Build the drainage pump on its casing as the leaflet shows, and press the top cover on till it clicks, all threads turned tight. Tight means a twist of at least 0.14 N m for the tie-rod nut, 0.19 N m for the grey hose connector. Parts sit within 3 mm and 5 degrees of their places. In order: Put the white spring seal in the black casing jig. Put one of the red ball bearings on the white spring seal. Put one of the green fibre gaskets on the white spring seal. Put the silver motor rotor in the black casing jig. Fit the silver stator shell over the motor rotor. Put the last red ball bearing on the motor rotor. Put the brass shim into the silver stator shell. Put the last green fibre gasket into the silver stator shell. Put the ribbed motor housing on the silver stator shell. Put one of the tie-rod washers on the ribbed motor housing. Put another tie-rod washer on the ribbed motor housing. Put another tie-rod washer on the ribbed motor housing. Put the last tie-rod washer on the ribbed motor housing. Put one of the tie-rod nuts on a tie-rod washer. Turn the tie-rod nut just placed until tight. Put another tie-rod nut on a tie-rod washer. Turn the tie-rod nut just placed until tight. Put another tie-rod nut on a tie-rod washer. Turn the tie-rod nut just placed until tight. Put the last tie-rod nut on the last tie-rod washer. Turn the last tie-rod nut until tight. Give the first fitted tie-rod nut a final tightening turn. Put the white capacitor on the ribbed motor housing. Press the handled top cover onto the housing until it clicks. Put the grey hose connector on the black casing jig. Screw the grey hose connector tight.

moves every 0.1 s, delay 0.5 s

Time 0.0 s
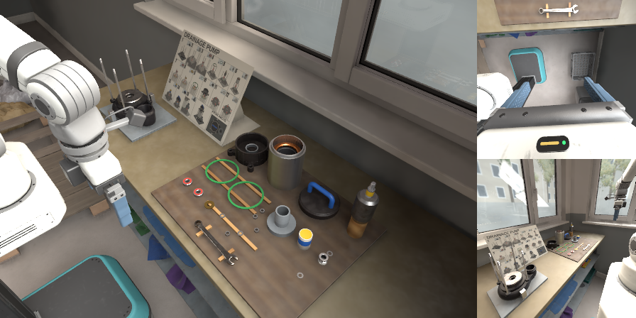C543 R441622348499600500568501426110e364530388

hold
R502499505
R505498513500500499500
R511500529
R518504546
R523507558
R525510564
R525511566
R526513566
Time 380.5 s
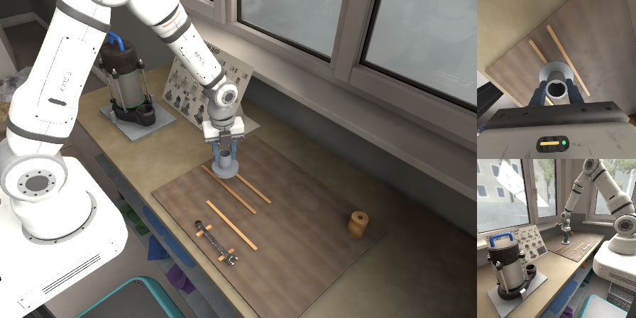C543 R484674439500600499597500524039e442538407

R452494549501491501500
R452494550501491501500
R452496550500491501500
R452496550500491500500
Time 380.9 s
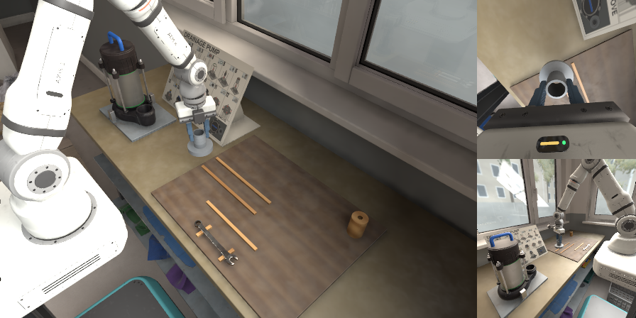C543 R464671460500600499593500537039e430537416

R452496549501491500500
R452497548501491501500
R454497547500492501500
R461498541500493501500
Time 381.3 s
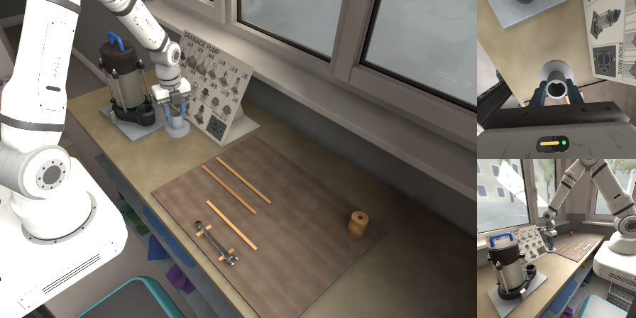C543 R446669478500600500588500548039e422538423

R469499532501494500500
R479500522501496500500
R486501514500497500500
R492501509
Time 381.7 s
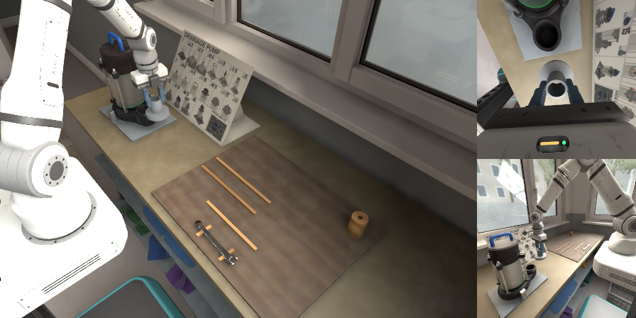C543 R426667498500600500581500559039e412542433

R495501506501499501500
hold
hold
hold
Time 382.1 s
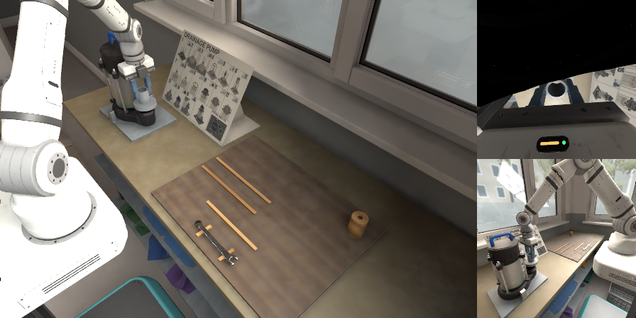C543 R414667512500600500575500566039e404548441

R499505500
R499510501
R499512501
R500510500
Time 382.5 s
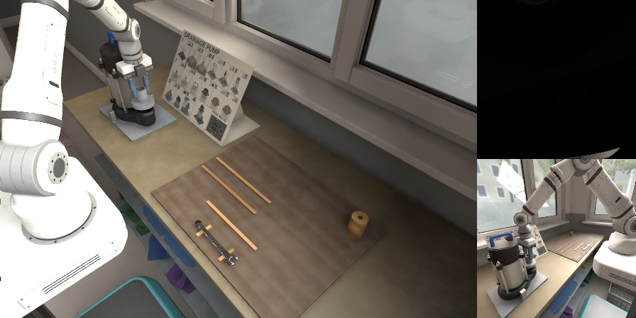C543 R412668513499600500575500566039e404549442

R500508499
R500506499500500499500
R500504500
hold
R500501501500500500500
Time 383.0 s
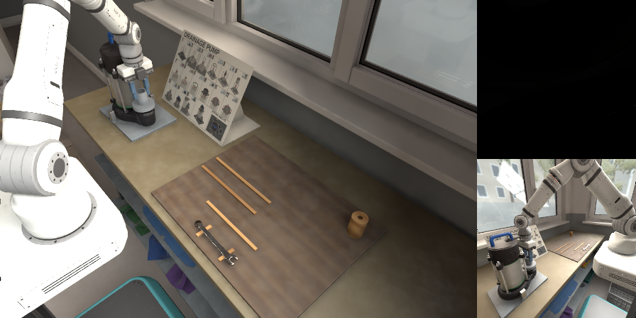C543 R412671514499600500575500566039e404551444

hold
hold
R500500500500500500506
R500500499500503500500
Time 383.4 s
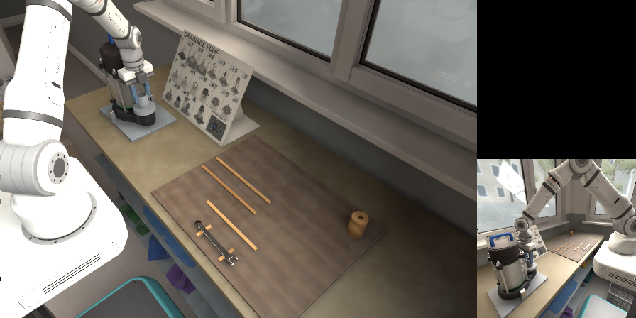C543 R412674513500600500575500566039e404552445

R501500498500521500500
R501500498500541500500
R500500498500550501500
R500501498500545501510
R500500498500510500507
R500500500500471500500
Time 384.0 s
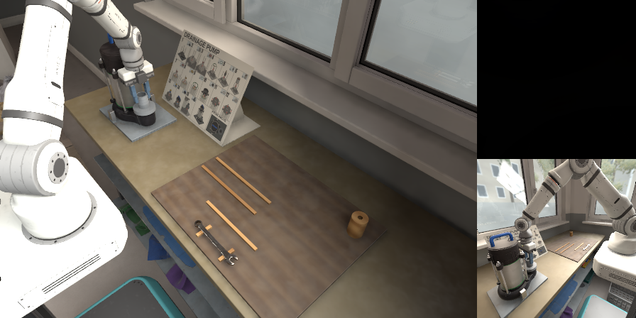C543 R412674513500600500582500557039e404552445

R500500500500452500500
R500500500500449500500
R500499500500448499500
R500499500500448499500
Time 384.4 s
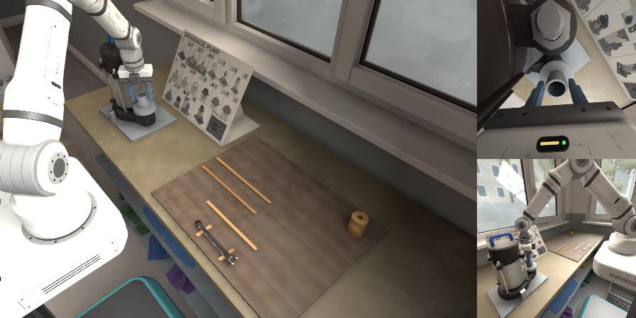C543 R412674513500600500600500506049e404552445

R500500500500448500500
R500500500500456500489
R500500500500491500500
R499500499500529500500
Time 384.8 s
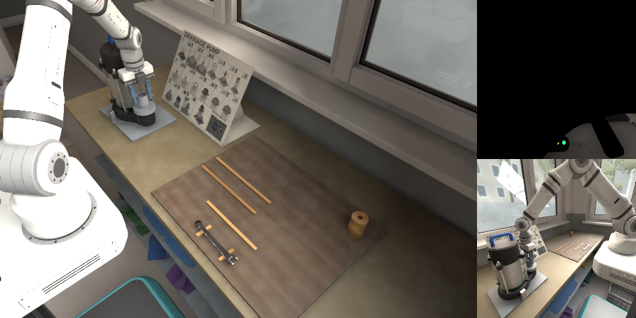C543 R412674513500600500574500567046e404552445

R499500499500548500500
R499500499500552500500
R499500499500552500500
R500499500500552501500
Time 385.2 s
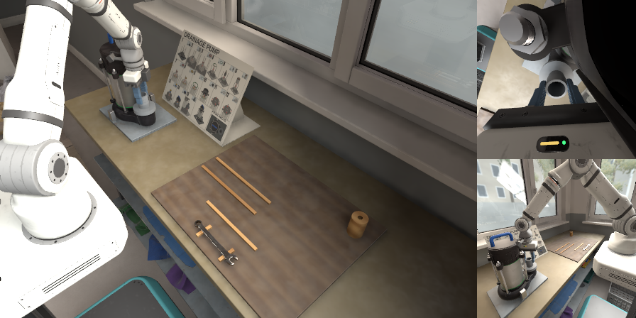C543 R412674513500600500517500598040e404552445

R500499500500552501500
R500499500500545501510
R500499500500509501507
R500499500500471500500
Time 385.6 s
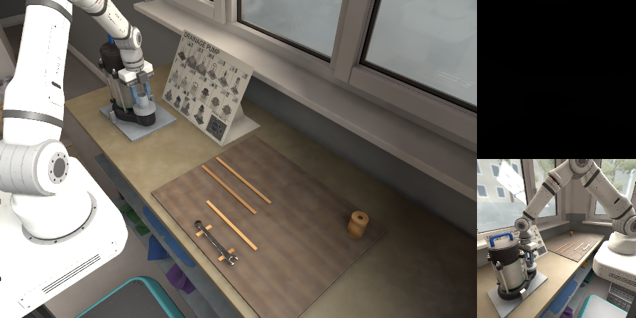C543 R412674513500600500576500565040e404552445

R500499499500452500500
R499500499500448500500
R500500500500449500500
R500500500500449500500
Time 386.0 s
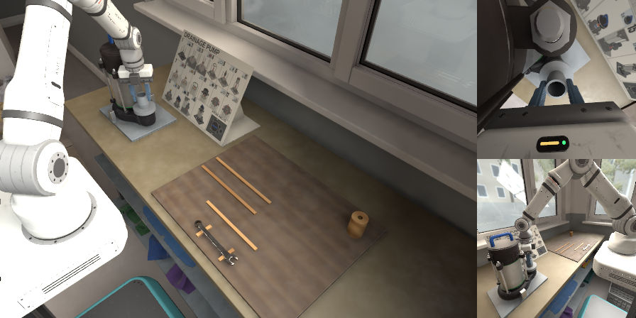C543 R412674513500600500600500506040e404552445

R500500500500448500500
R500500500500455499489
R500500500500491499500
R500500500500529500500
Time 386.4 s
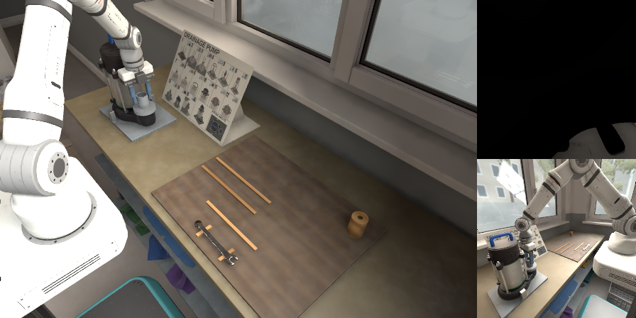C543 R412674513500600500567500574047e404552445

R500500500500548501500
R500500499500552501500
R500500499500552500500
R500500499500552500500
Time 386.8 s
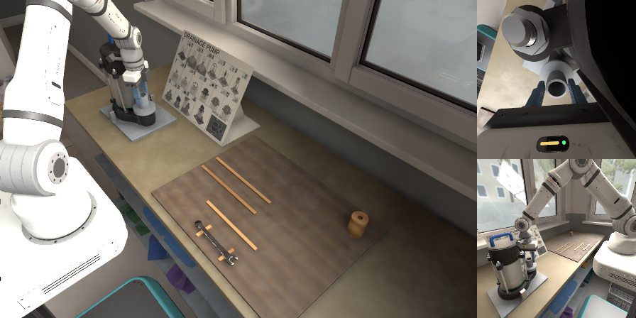C543 R412674513500600500517500599047e404552445

R500500499500552501500
R500500499500544501510
R500499499500509501507
R500499499500471500500
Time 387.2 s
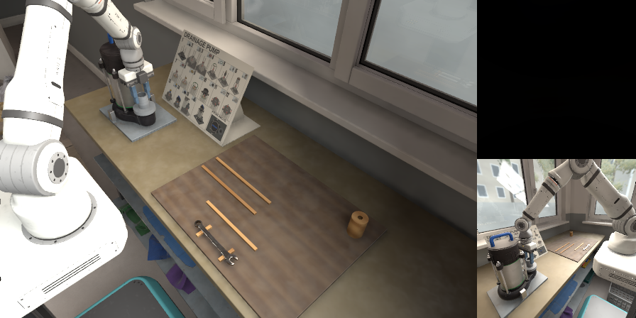C543 R412674513500600500576500565040e404552445

R500499499500452500500
R499500500500448500500
R500500501500448500500
R500500500500448500500
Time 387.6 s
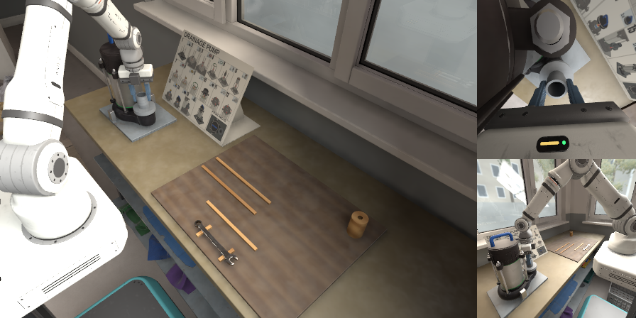C543 R412674513500600500600500506040e404552445

R500500500500449499500
R500500500500456499489
R500500500500491500500
R500500500500529501500
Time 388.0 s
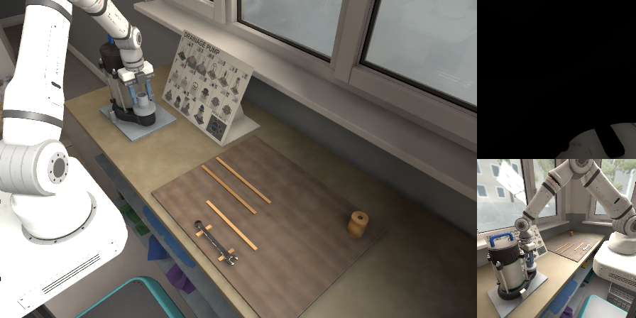C543 R412674513500600500574500568047e404552445

R500500499500548501500
R500500499500552500500
R500500499500552500500
R500499499500551501500
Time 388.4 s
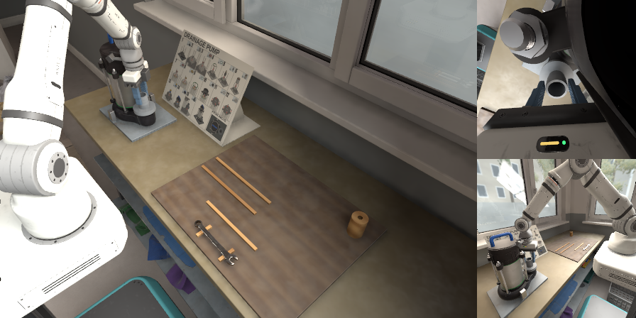C543 R412674513500600500518500598042e404552445

R500499499500551501500
R500499499500545501510
R500499499500509500507
R500499499500471500500
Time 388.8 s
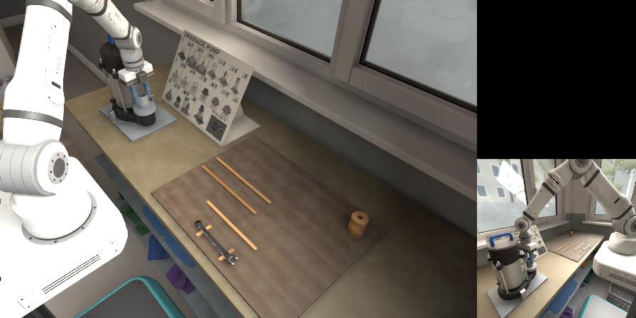C543 R412674513500600500582500557039e404552445

R500499499500452500500
R500500500500448500500
R500500500500448500500
R500500500500448499500
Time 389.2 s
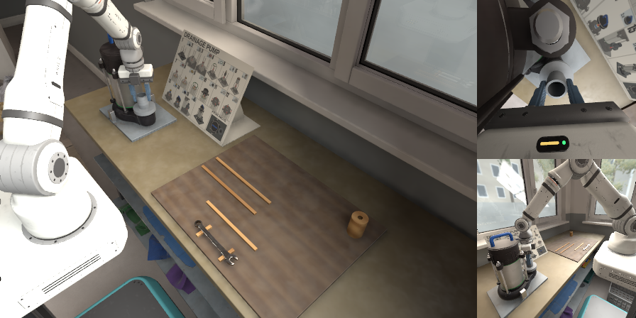C543 R412674513500600500599500510041e404552445

R500499500500448499500
R499500500500455500489
R500500500500491500500
R500500500500530500500
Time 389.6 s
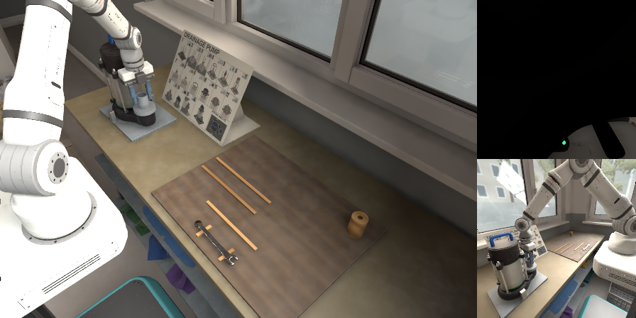C543 R412674513500600500574500568046e404552445

R500500500500548500500
R500500499500552501500
R500499499500552501500
R500499499500552501500
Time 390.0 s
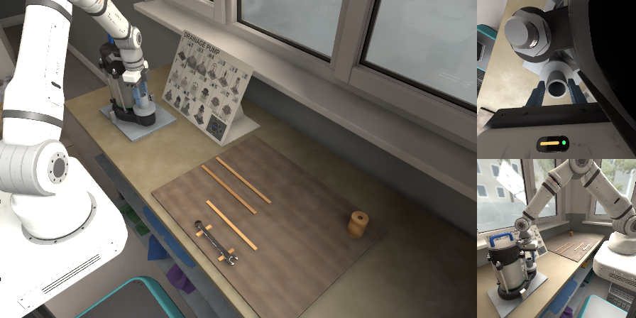C543 R412674513500600500522500598044e404552445

R500499499500551501500
R500499500500544501510
R500499500500509500507
R500499500500471500500
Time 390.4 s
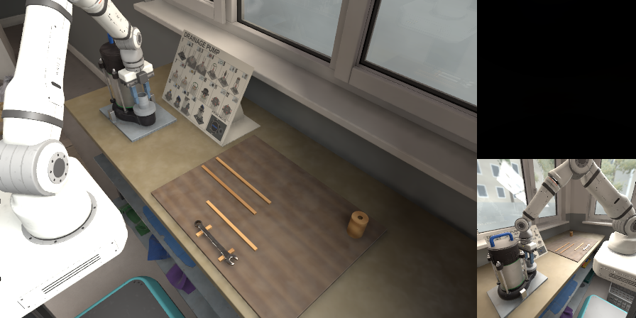C543 R412674513500600500576500565039e404552445

R500499500500452500500
R500500500500449500500
R500500499500449500500
R500500499500448499500
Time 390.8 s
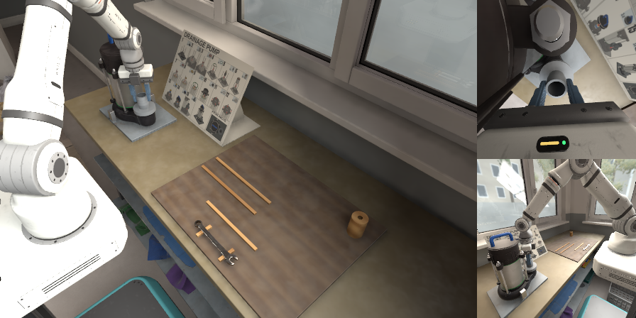C543 R412674513500600500600500506039e404552445

R500500500500448499500
R499500500500452500500
R500500500500470500500
R500500500500489500500
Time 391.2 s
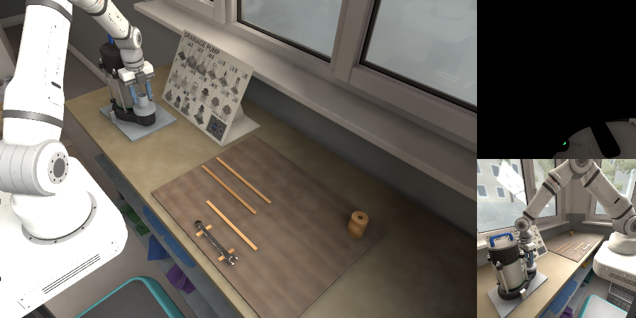C543 R412674513500600500574500567046e404552445

hold
hold
R500499500500521500490
R500499500500543500500
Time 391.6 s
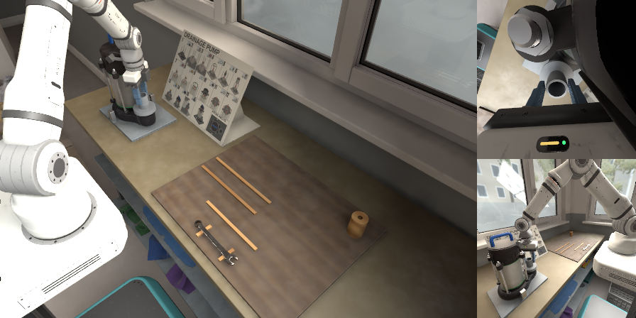C543 R412674513500600500512500599046e404552445

R500500500500551500500
R500500499500551500500
R500500499500552501500
R500500499500552501496
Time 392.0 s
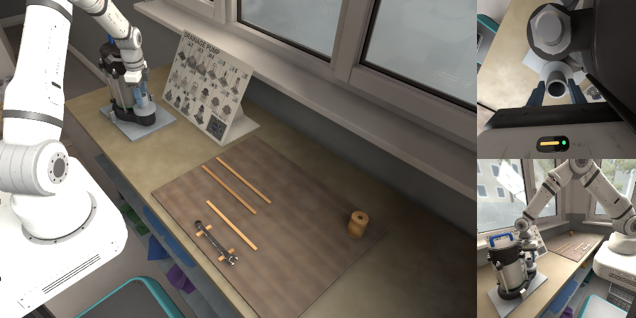C543 R412674513500600500511500599046e404552445

R500500499500552501500
R500500499500544501510
R500500499500509500507
R500500499500471500500
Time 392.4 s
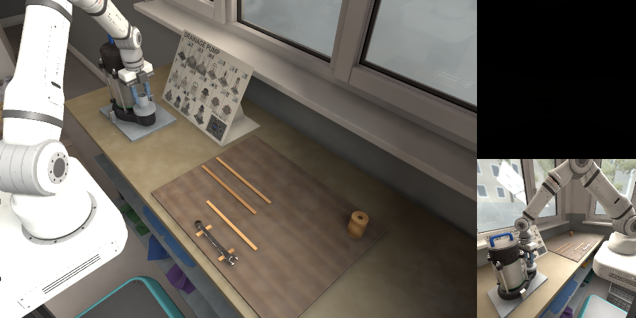C543 R412674513500600500582500558039e404552445

R500499500500452500500
R500499500500448500500
R500500500500448500500
R500500500500448500500
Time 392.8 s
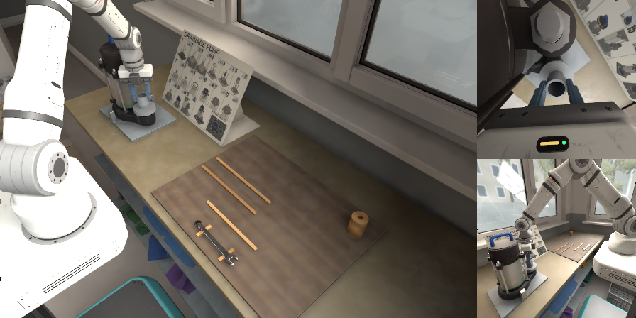C543 R412674513500600500600500506040e404552445

R500500500500449499500
R500500500500456499490
R499500500500491500500
R500499500500529500500
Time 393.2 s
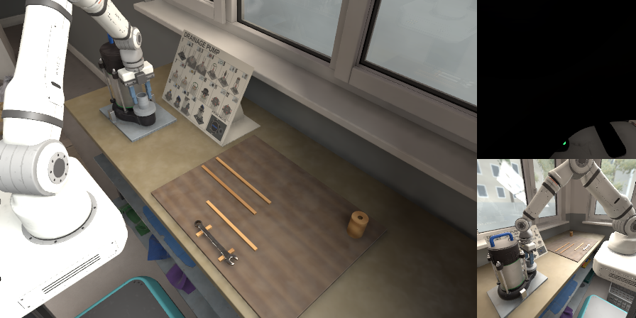C543 R412674513500600500574500568046e404552445

R500499500500548500500
R500499499500552501500
R500499499500552501500
R500499499500552500496
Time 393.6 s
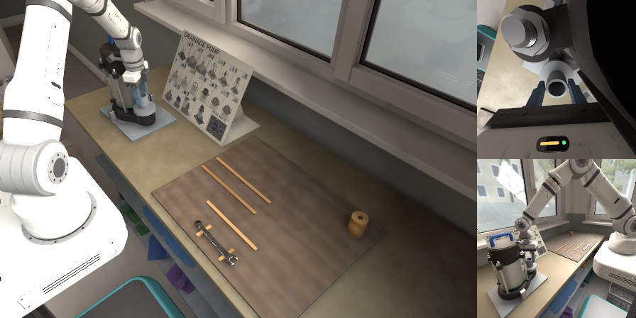C543 R412674513500600500517500598046e404552445

R500499499500551500500
R500499499500544501510
R500499499500509500507
R500499499500471500500
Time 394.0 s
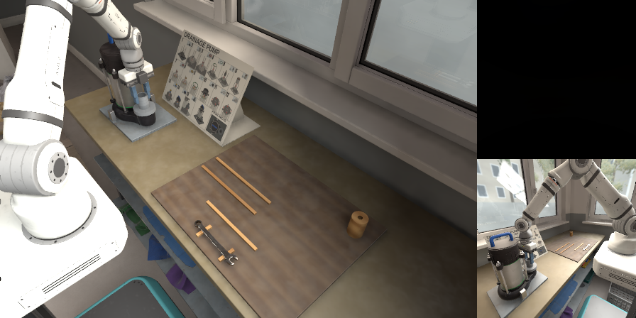C543 R412674513500600500582500557039e404552445

R499500500500452500500
R500500500500449500500
R500500500500448499500
R500500500500448499500
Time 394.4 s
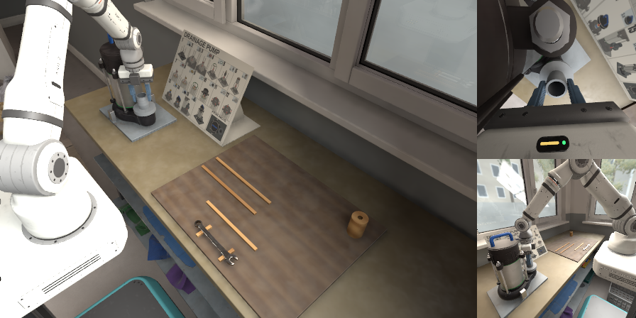C543 R412674513500600500600500506047e404552445

R500500500500448500500
R500500500500456500490
R500500500500491500500
R500499500500529500500
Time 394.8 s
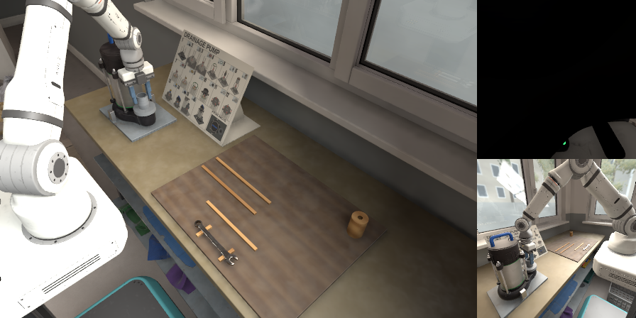C543 R412674513500600500567500574046e404552445

R500499499500548500500
R500499499500552500500
R500499499500552501496
R500499499500552501500
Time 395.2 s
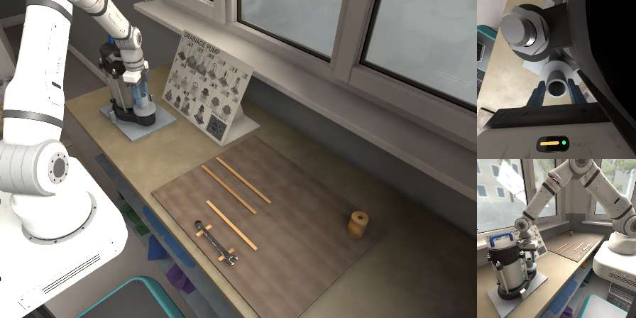C543 R412674513500600500517500598040e404552445

R500499499500552501500
R500499499500545501510
R500499499500509500507
R500499499500470500500
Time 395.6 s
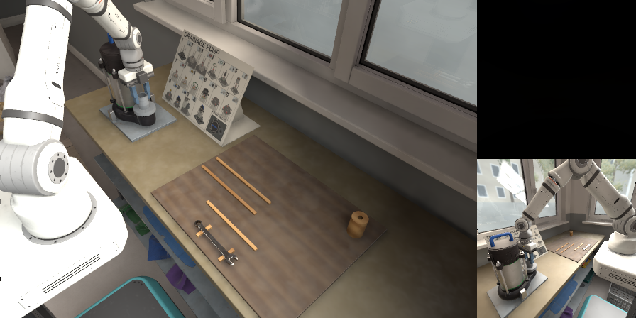C543 R412674513500600500582500558039e404552445

R500499500500452500500
R500500500500449500500
R500500500500448500500
R500500500500448499500
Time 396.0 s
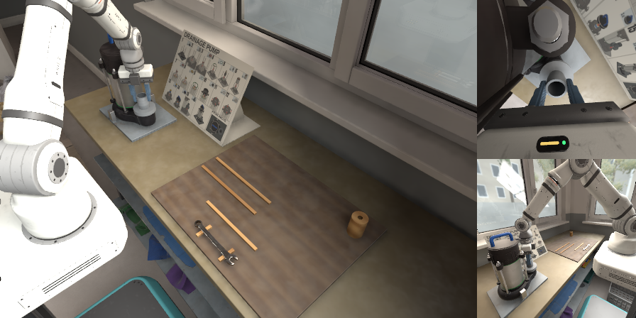C543 R412674513500600500600500505040e404552445

R500500500500448499500
R499500500500455500489
R500499500500491500500
R500499500500530500500
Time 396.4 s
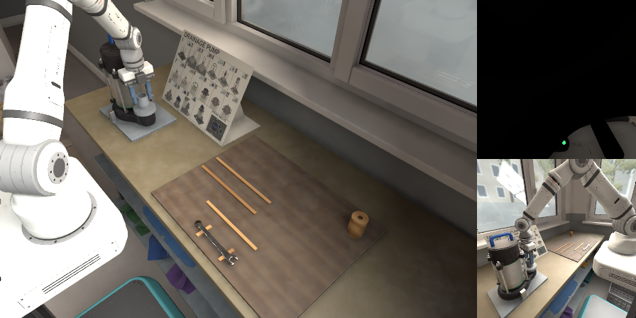C543 R412674513500600500574500567046e404552445

R500500499500548500500
R500499499500552501500
R500499499500552501500
R500499499500552500500
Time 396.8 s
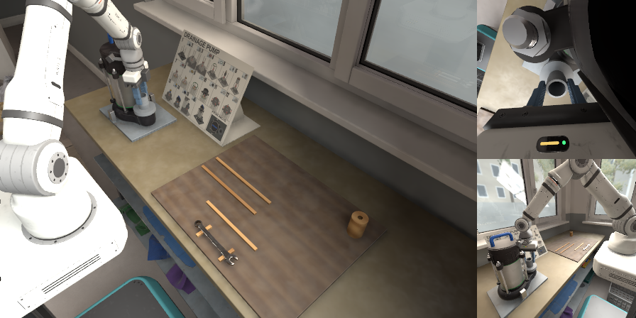C543 R412674513500600500517500599040e404552445

R500499499500552501500
R500499499500545501510
R500499499500509500507
R500499499500470500500
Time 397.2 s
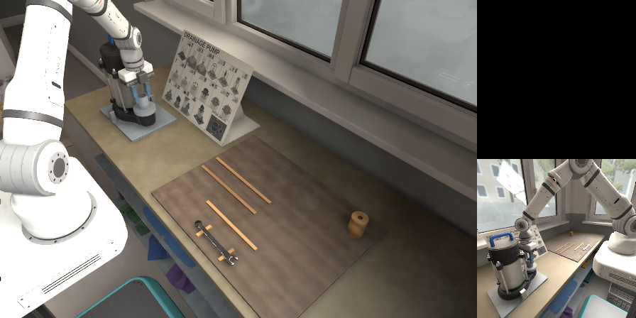C543 R412674513500600500582500557039e404552445

R500500500500452500500
R500500500500449500500
R500500500500448500500
R500499500500448499500
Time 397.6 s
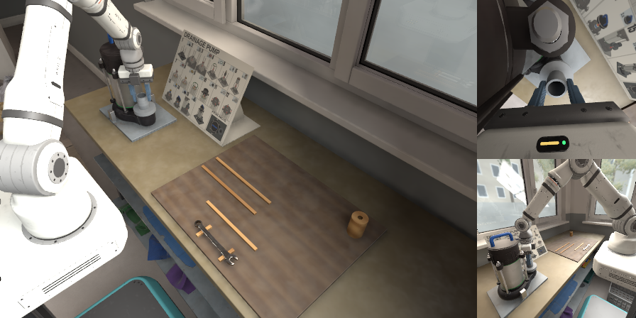C543 R412674513500600500600500505046e404552445

R500500500500448499500
R499500500500455500489
R500500500500491500500
R500500500500530500500
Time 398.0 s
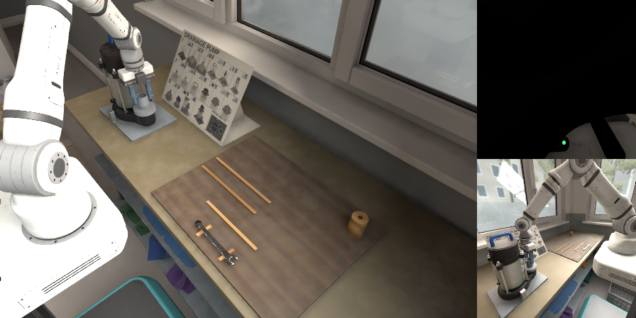C543 R412674513500600500567500574046e404552445

R500500500500548500500
R500499499500552501500
R500499499500552501500
R500499499500552500500
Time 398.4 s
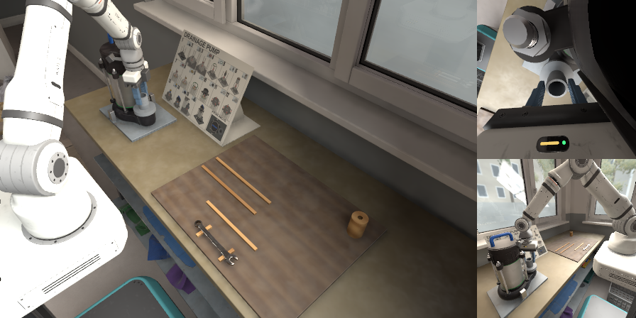C543 R412674513500600500522500598044e404552445

R500499499500551501500
R500499500500544501510
R500499500500509500507
R500499500500471500500
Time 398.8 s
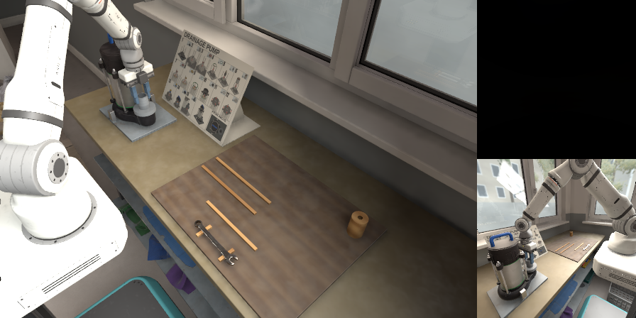C543 R412674513500600500582500557039e404552445

R499500500500452500500
R500500500500449500500
R500500499500448500500
R500500500500448499500
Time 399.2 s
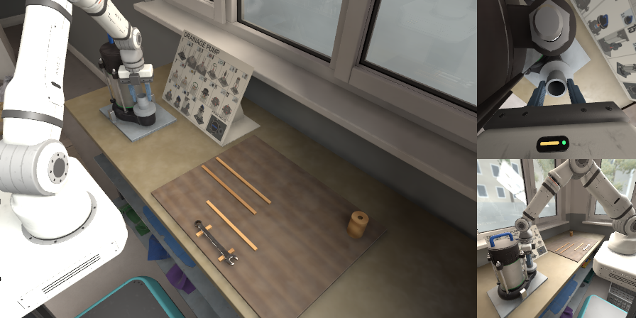C543 R412674513500600500599500510049e404552445

R500500500500448499500
R500500500500452499500
R500500500500470500500
R500499500500489500500
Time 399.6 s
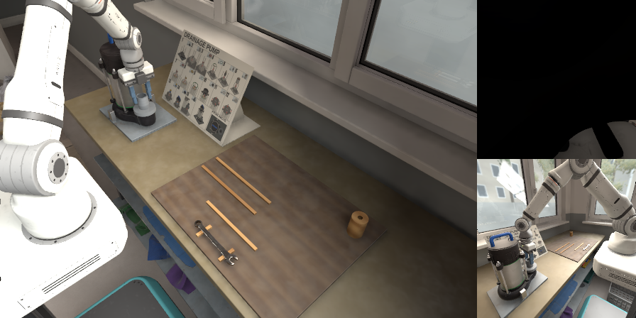C543 R412674513500600500567500574046e404552445

hold
hold
R500500499500522500489
R500500499500543501500
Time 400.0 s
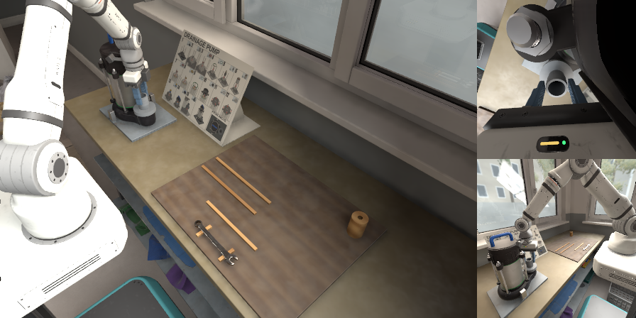C543 R412674513500600500511500599046e404552445

R500500500500551501500
R500500500500551500500
R500500499500551500500
R500500499500552500500
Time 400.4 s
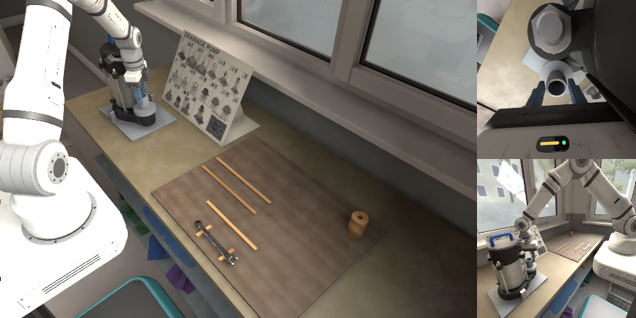C543 R412674513500600500519500598046e404552445

R500500500500552501500
R500500500500545501510
R500500500500509500507
R500500500500471500500
